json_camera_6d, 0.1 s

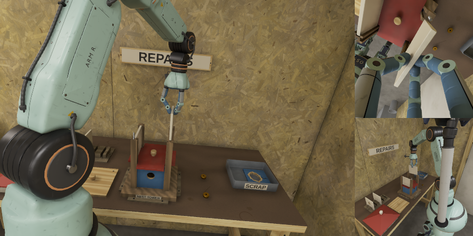R -13 -28 796, -12 94 31, 99 12 1, 4, tips 0 -14 147, 6 5 145, -5 5 146. Base. Camera 610, 9 -92 -37
{"arm": {"position": [-0.013, -0.028, 0.796], "rotation": [0.031, -0.310, 0.950, 0.992, 0.123, 0.007], "gripper": 0.004, "thumb": [0.000, -0.014, 0.147], "index": [0.006, 0.005, 0.145], "middle": [-0.005, 0.005, 0.146]}, "base": [0.000, 0.000, 0.000]}

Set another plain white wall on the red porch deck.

{"arm": {"position": [-0.014, -0.023, 0.798], "rotation": [0.031, -0.310, 0.950, 0.992, 0.122, 0.008], "gripper": 0.002, "thumb": [0.000, 0.003, 0.138], "index": [-0.010, -0.006, 0.133], "middle": [0.012, -0.007, 0.133]}, "base": [0.000, 0.000, 0.000]}
